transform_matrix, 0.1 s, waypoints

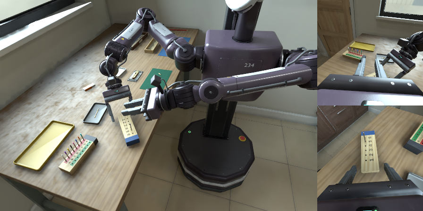R 344 -453 22, 56 37 -74, 56 -83 1, 80. L 423 -389 148, 10 -95 -31, -99 -11 0, 26. Camera 861 -156 599, -71 -19 -68, -21 98 -6
right matrix: 0.617 0.555 0.558 0.344 0.416 -0.832 0.367 -0.453 0.668 0.005 -0.744 0.022; gripper: 0.080
left matrix: 0.031 -0.994 0.102 0.423 -0.308 -0.107 -0.945 -0.389 0.951 -0.003 -0.309 0.148; gripper: 0.026

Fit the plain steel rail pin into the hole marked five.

right matrix: 0.618 0.555 0.558 0.337 0.415 -0.832 0.368 -0.457 0.668 0.005 -0.744 0.034
left matrix: 0.029 -0.994 0.101 0.426 -0.304 -0.105 -0.947 -0.388 0.952 -0.004 -0.305 0.161
